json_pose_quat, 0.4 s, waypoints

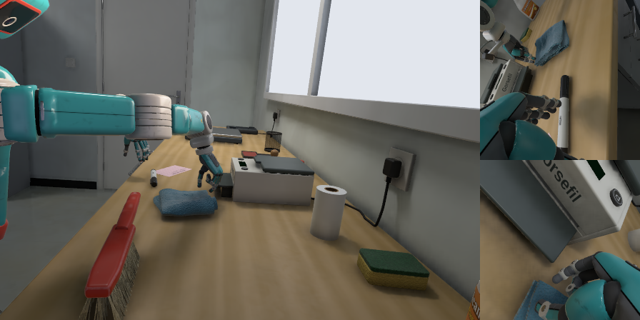R 474 -156 37, -19 26 -95, 58 -75 -32, 12, tips 10 16 82, 10 46 83, 4 28 48, -7 27 43, -14 26 39. L 440 125 63, 0 0 -100, -9 100 0, 63, tips 10 8 81, 14 -68 82, 3 -70 83, -9 -70 81, -18 -67 68. Camera -61 -677 287, 77 60 -22, 63 -77 9
{"right": {"position": [0.474, -0.156, 0.037], "rotation": [0.154, -0.934, -0.318, 0.052], "gripper": 0.012, "thumb": [0.010, 0.016, 0.082], "index": [0.010, 0.046, 0.083], "middle": [0.004, 0.028, 0.048], "ring": [-0.007, 0.027, 0.043], "little": [-0.014, 0.026, 0.039]}, "left": {"position": [0.440, 0.125, 0.063], "rotation": [0.000, 0.044, -0.999, 0.002], "gripper": 0.063, "thumb": [0.010, 0.008, 0.081], "index": [0.014, -0.068, 0.082], "middle": [0.003, -0.070, 0.083], "ring": [-0.009, -0.070, 0.081], "little": [-0.018, -0.067, 0.068]}}

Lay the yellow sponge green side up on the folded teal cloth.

{"right": {"position": [0.472, -0.160, 0.051], "rotation": [0.135, -0.934, -0.328, 0.046], "gripper": 0.011, "index": [0.009, 0.046, 0.083], "middle": [0.004, 0.029, 0.049]}, "left": {"thumb": [0.010, 0.007, 0.081], "index": [0.014, -0.070, 0.082], "ring": [-0.008, -0.070, 0.080]}}
